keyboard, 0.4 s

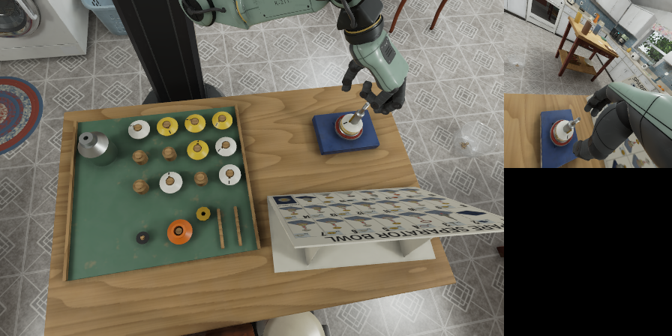R 292 512 378, 1 100 0, 84 -1 -54, 67, tips 20 13 149, 30 99 150, 8 100 150, -13 49 79. Base. Camera 707, 6 94 35, 100 -6 0

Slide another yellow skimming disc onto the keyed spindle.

> a71 f13 w1 e16
